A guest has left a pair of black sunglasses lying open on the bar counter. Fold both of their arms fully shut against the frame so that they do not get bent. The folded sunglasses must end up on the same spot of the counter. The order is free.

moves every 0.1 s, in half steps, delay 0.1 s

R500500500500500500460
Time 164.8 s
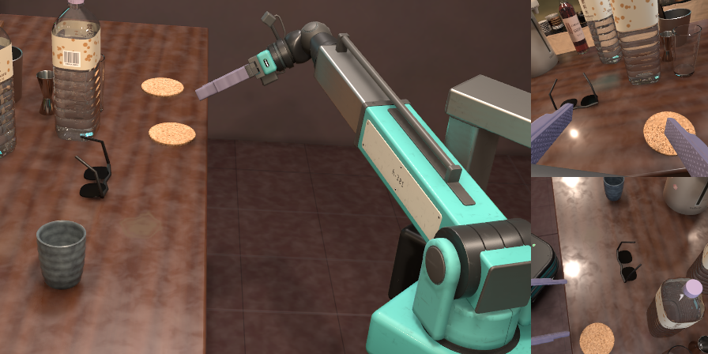C529 R488700699414549488506534594128e556668684

R490502494502502499460
R474504489506504498460
R450506477510508497500
R431508469513512496460
R416508461517514495460
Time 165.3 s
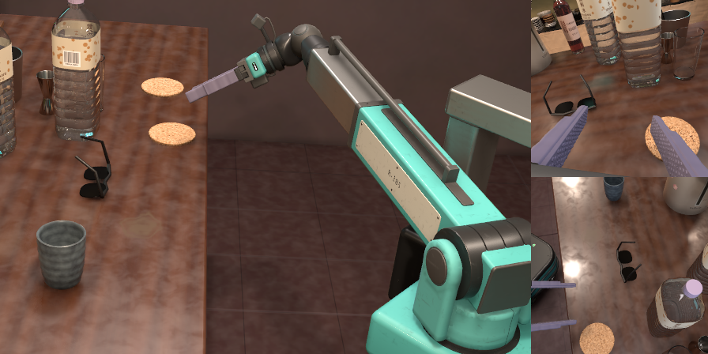C529 R481701695414551494511529595078e552668678

R409506455521516494460
R406506452521518494460
R406506452521518492472
R410510459519516493500
R416516465519514493500
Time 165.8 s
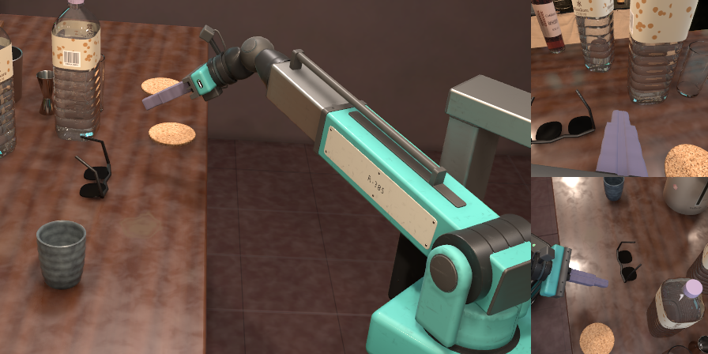C529 R457703684418555516526511596000e530667654

R431520478515512496500
R451518489510510497500
R472512497506506498500
R489506499
R498502499
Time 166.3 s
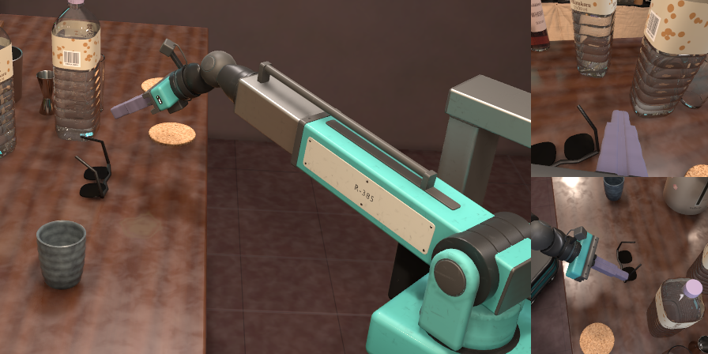C529 R443707680422556529534500594000e514670641

hold
hold
R492504500
R479512500
R460524497
R446534494
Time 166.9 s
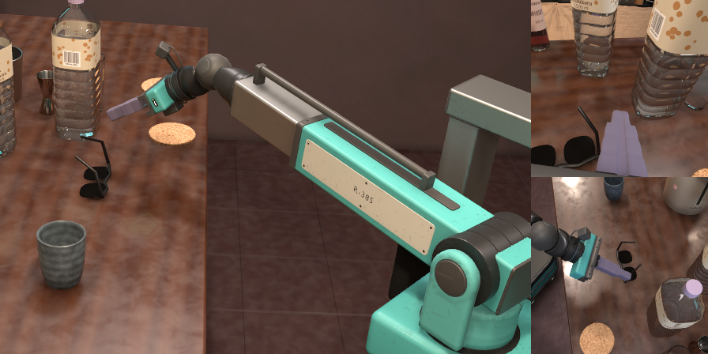C529 R440709679422556529534500594000e512671641

R445536488
R452532484
R469522479
R487512475
R498508471
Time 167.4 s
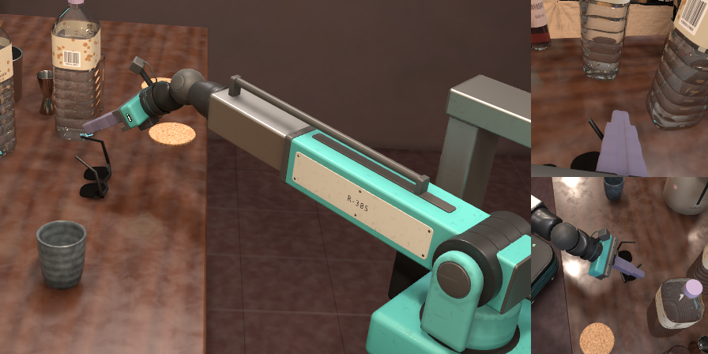C529 R428717676422556529534500594000e501678639

R502506470
R502508468
R504510468
R504516468
R505522467
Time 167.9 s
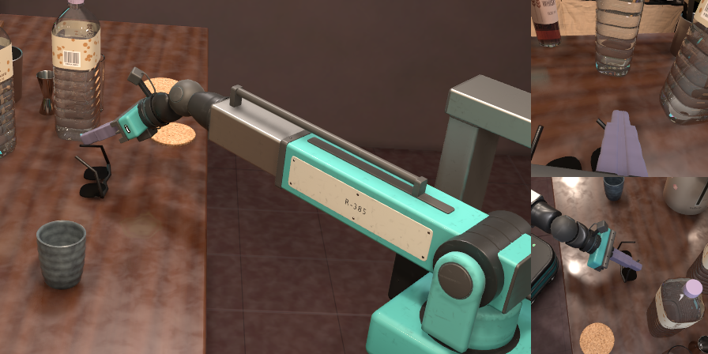C529 R429719668422556529534500594000e502680631

R504528468
R504532470
R506532476
R505528482
R503526489
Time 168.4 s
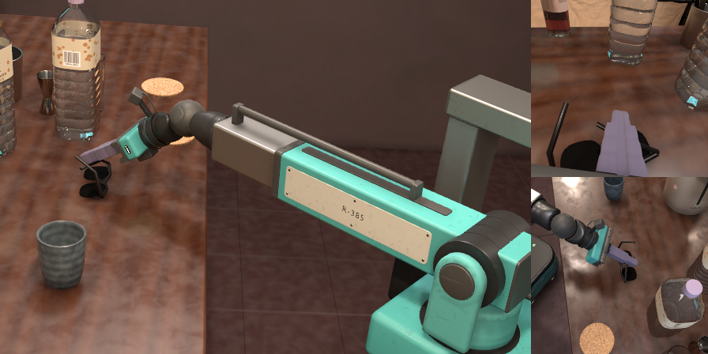C529 R430727660422556529534500594000e504686624

R502522491
R503516495
R503510495
R501506498
hold
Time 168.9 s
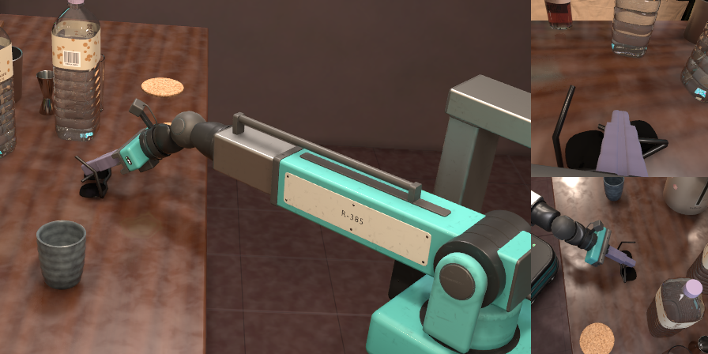C529 R431731658422556529534500594000e505691622

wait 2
R500502500
R500504500
R500504500
R500504500
R500506500
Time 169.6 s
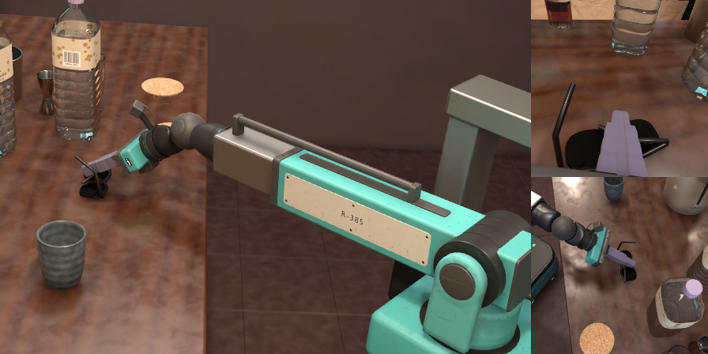C529 R431732658422556529534500594000e505691622

R500500500
hold
hold
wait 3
R503482495
R506464490
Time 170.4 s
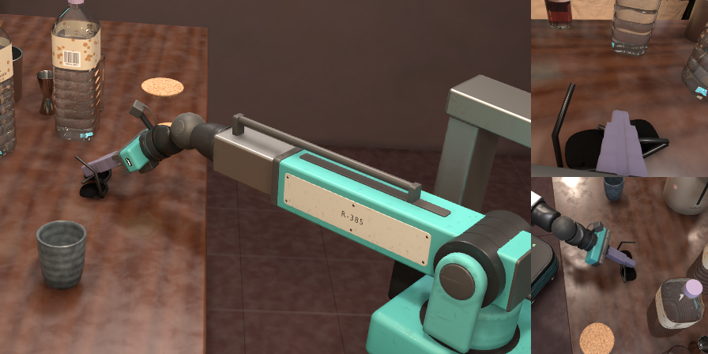C529 R431732659422556529534500594000e505691622

R512446476500496500500
R517434464500490500500
R520432451500488500500
R519440443500488500500
R513458440500490500500
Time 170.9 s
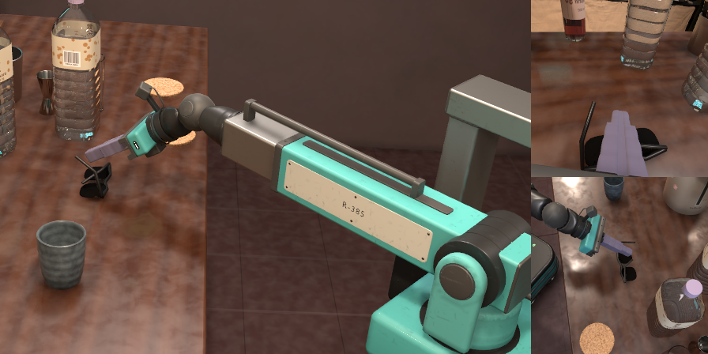C529 R435718651421556524529500596000e509680618

R505478443500490500500
R493500446500492500500
R485520452500492500500
R481530470
R483528490
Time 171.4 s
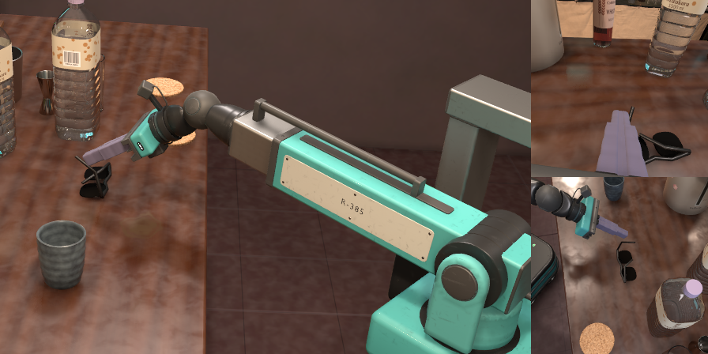C529 R435714637419556518522499598000e511676609

R489518511
R494510524
R498506532
R498508532
R499510534
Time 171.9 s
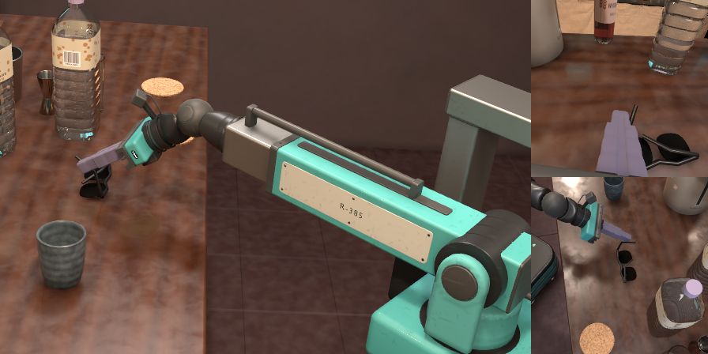C529 R433719640419556517521500598000e509680612

R499516535
R501522535
R503528532
R504532528
R504532522
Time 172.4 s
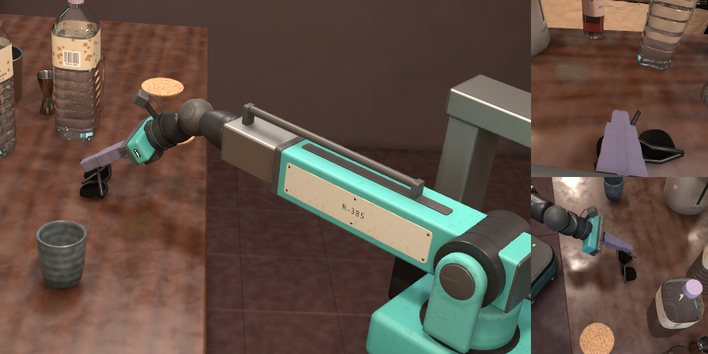C529 R433724648419556517521500598000e508684620

R502526514
R502520508
R501514504
R501512502
hold
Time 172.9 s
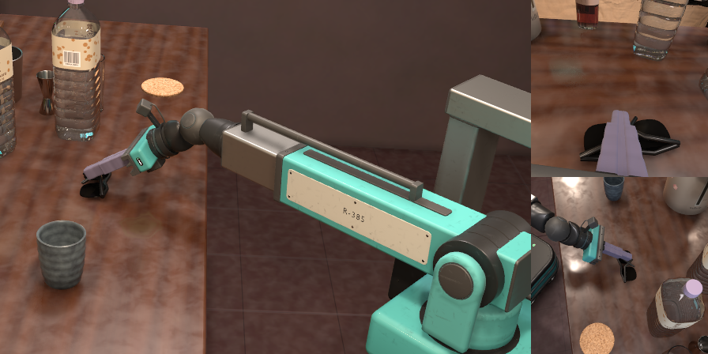C529 R433730652419556517521500598000e509690623

hold
hold
R501488498
R504472499499500498540
R513450496500500500540
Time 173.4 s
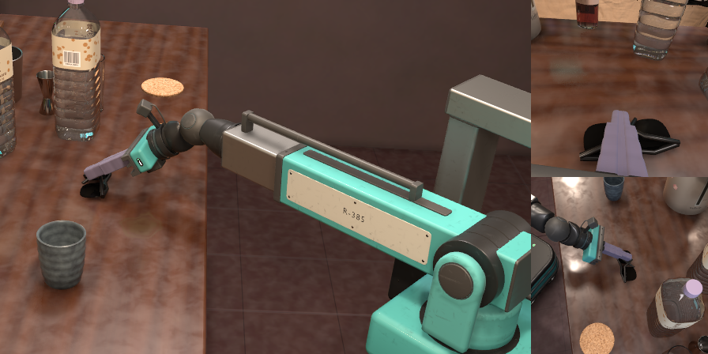C529 R434729652419556517521500598000e509690623

R525436493500500500540
R539428491500500500540
R549426490500500500540
R551432490498500501540
R547442489498500501540
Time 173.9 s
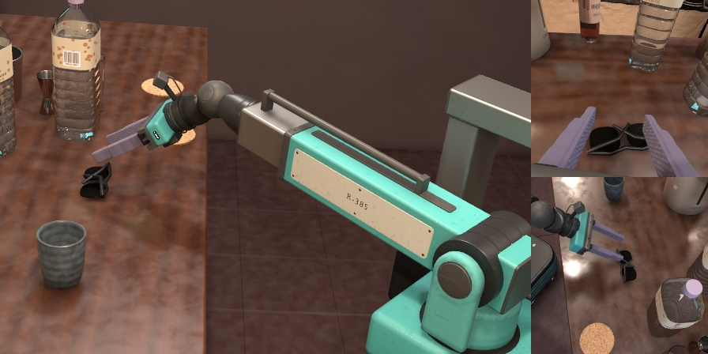C529 R443712650419556517521500598077e516676621

R537458492500500500540
R529472494500500500522
R515484496
hold
hold
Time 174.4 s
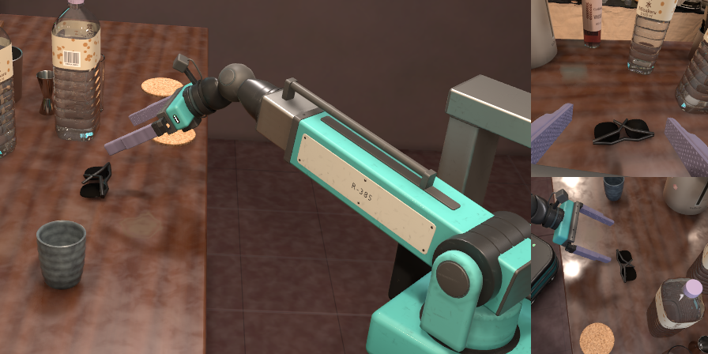C529 R451703649419556517521500598128e525667619

hold
hold
hold
hold
hold
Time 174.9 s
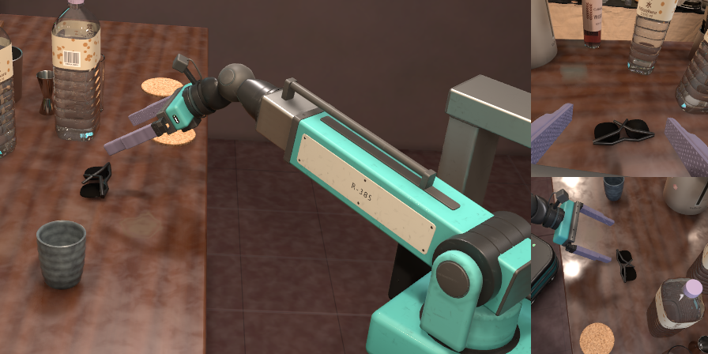C529 R450704649419556517521500598128e524667619

hold
hold
hold
hold
hold
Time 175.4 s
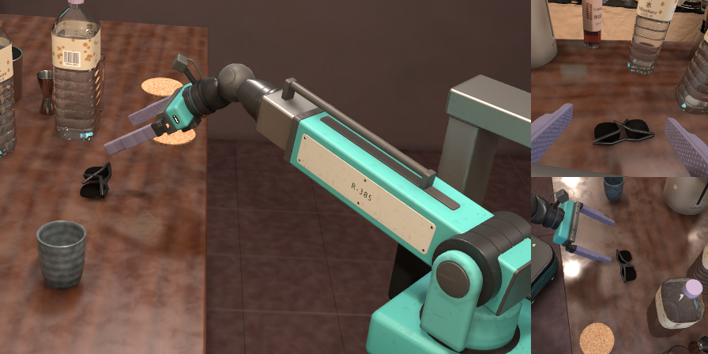C529 R450704649419556517521500598128e524667619

done
